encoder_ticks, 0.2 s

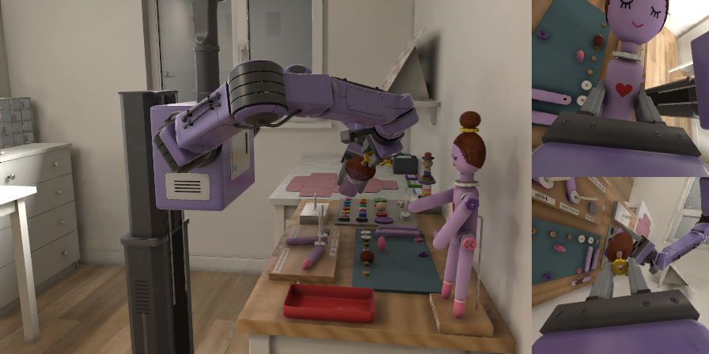R joints 122 43 60 101 7 -64 9, 460 -16 261, -22 82 -53, -44 40 81, 28. L joints 140 52 27 115 6 -64 127, 408 136 159, -23 -73 -64, -93 -3 36, 51. Torso joints 679. Base. Camera 451 -1228 438, -20 96 -19, 98 20 -2
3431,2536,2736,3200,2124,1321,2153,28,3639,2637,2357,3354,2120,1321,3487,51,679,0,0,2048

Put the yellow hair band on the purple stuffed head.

3429,2543,2734,3221,2115,1334,2145,0,3639,2637,2357,3353,2121,1320,3487,41,679,0,0,2048
